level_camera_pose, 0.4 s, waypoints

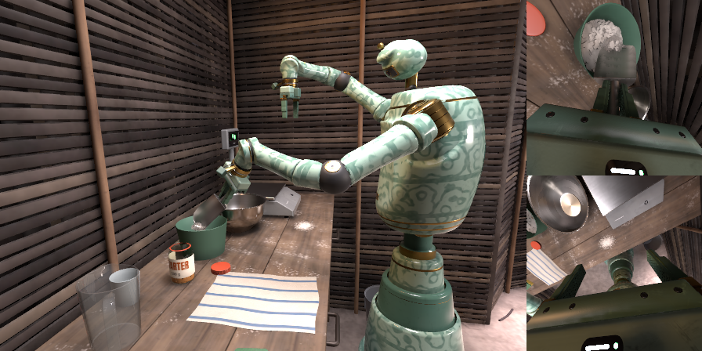R 121 -12 1366, 0 100 0, 48 0 88, 110. L -146 266 1026, -48 81 33, -47 -56 68, 18. Camera 463, -1 18 98, 100 4 0
R530497591500600500548500588110 L463566507452581533453444568018

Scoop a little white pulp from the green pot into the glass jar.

L465565508453586518474467591001
